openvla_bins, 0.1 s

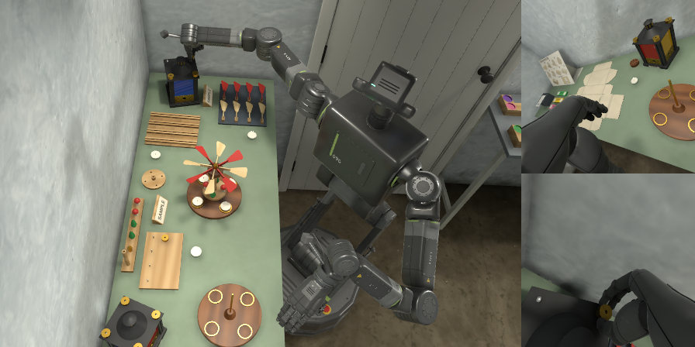R -294 -496 1962, -11 57 81, 6 -81 58, 17, tips 14 30 124, 24 61 125, 7 63 125, -9 41 58, -21 41 52. L 97 364 1272, -10 57 81, 74 -51 45, 96, tips 15 12 123, 21 -106 124, 4 -106 125, -13 -107 122, -28 -104 102. Base. Camera 1521, 10 -57 -81

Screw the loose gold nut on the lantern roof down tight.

128 129 128 126 140 146 45 128 126 128 129 130 128 128 129 128 128 128 128 128 128 128 128 128 128 128 128 128 255 128 128 128 128 128 128 128 128 128 128 128 128 128 128 128 128 128 128
